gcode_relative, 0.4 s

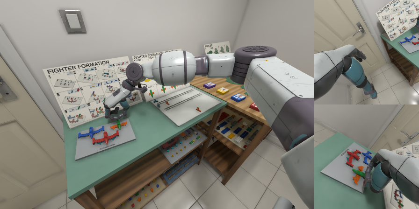R 736 -131 37, 1 7 -100, 15 99 7, 0, tips 24 49 133, 28 65 135, 9 54 91. L 541 346 244, 0 0 -100, -100 0 0, 119, tips 22 14 152, 30 -130 154, 6 -130 154. Base. Head -34 36. Camera 250 -49 449, 68 -45 -58, -55 -83 0

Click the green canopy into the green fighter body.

T1 G91 G1 X0.0 Y0.0 Z-2.0
T1 M100 (index) -0.4 0.0 0.2
T1 M100 (middle) 0.0 0.1 -3.1
